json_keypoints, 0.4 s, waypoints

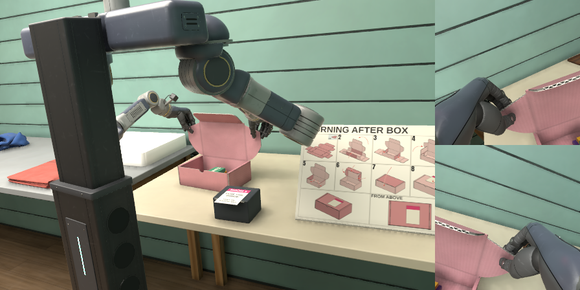R 618 -3 195, 26 34 -90, 96 -6 26, 0, tips 15 38 124, 21 51 126, 4 53 125, -13 50 123, -28 50 109. L 612 309 195, 28 -33 -90, -96 -10 -26, 0, tips 15 -37 124, 21 -51 125, 4 -51 125, -13 -51 122, -28 -50 110. Base. Camera -596 -741 532, 77 59 -25, 59 -81 -8
{"right": {"points": [586.5, -43.4, 303.5, 608.6, -2.3, 192.5, 627.8, -3.6, 197.6], "thumb": [15.3, 37.6, 124.3], "index": [21.2, 51.4, 126.0], "middle": [4.0, 52.9, 124.9], "ring": [-13.2, 49.6, 122.5], "little": [-27.6, 50.4, 109.0]}, "left": {"points": [579.0, 348.4, 303.2, 602.6, 307.9, 192.3, 621.8, 309.9, 197.5], "thumb": [15.2, -36.9, 123.7], "index": [21.1, -51.0, 124.6], "middle": [4.2, -50.6, 125.4], "ring": [-12.7, -51.0, 121.7], "little": [-28.2, -49.8, 109.7]}, "base": [0.0, 0.0, 0.000]}

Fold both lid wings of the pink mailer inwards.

{"right": {"points": [541.0, -45.1, 287.0, 579.3, -3.6, 180.6, 597.6, -4.8, 188.6], "thumb": [17.2, 57.5, 116.3], "index": [20.2, 38.5, 121.0], "middle": [4.1, 48.7, 122.7], "ring": [-12.2, 45.2, 120.5], "little": [-27.5, 49.8, 108.9]}, "left": {"points": [533.4, 348.1, 288.1, 572.6, 307.4, 181.8, 590.9, 309.3, 189.7], "thumb": [17.0, -55.5, 116.3], "index": [19.8, -43.2, 121.3], "middle": [4.6, -44.8, 122.5], "ring": [-11.9, -47.3, 120.3], "little": [-28.0, -49.3, 109.6]}, "base": [0.1, 0.0, 0.000]}
